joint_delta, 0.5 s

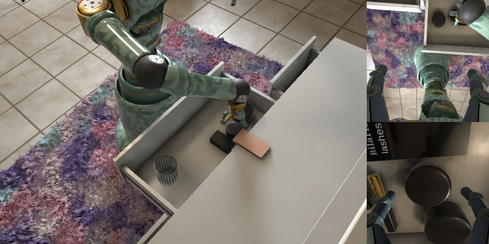R joints 100 15 -118 72 98 -63 -125, 472 -49 46, 0 0 -100, -100 0 0, 72, tips 0 -42 97, 0 41 97. L joints 149 25 -108 82 132 -100 144, 389 73 425, 0 1 -100, 0 -100 -1, 83, tips 0 50 96, 0 -49 97. Torso joints 177. Camera 799 -565 916, -44 39 -81, 74 67 -8

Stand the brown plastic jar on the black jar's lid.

R460487497463483520489484t500506500i500490500
